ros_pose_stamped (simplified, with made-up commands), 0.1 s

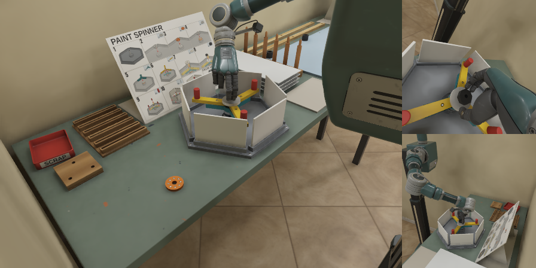R 445 -303 105, -1 0 -100, -56 83 1, 41, tips 15 19 124, 24 75 125, 6 76 125, -10 40 63, -22 39 56. Base. Camera 59 376 529, 48 -64 -60, -82 -57 -5
pose: {position: {x: 0.4451, y: -0.3025, z: 0.1045}, orientation: {x: 0.291, y: -0.957, z: -0.002, w: 0.003}}
gripper: {position: 0.0415}
thumb: {thumb_x: 0.0145, thumb_y: 0.0190, thumb_z: 0.1239}
index: {index_x: 0.0237, index_y: 0.0754, index_z: 0.1252}
middle: {middle_x: 0.0065, middle_y: 0.0755, middle_z: 0.1255}
ring: {ring_x: -0.0099, ring_y: 0.0404, ring_z: 0.0625}
little: {little_x: -0.0219, little_y: 0.0394, little_z: 0.0565}
base: {forward: 0.0000, left: 0.0000, turn_left: 0.000}

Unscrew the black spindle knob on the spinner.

pose: {position: {x: 0.4441, y: -0.3035, z: 0.1048}, orientation: {x: 0.060, y: -0.998, z: -0.003, w: 0.003}}
gripper: {position: 0.0420}
thumb: {thumb_x: 0.0147, thumb_y: 0.0187, thumb_z: 0.1240}
index: {index_x: 0.0236, index_y: 0.0751, index_z: 0.1252}
ring: {ring_x: -0.0099, ring_y: 0.0404, ring_z: 0.0645}
little: {little_x: -0.0209, little_y: 0.0394, little_z: 0.0585}
base: {forward: -0.0001, left: -0.0001, turn_left: 0.000}
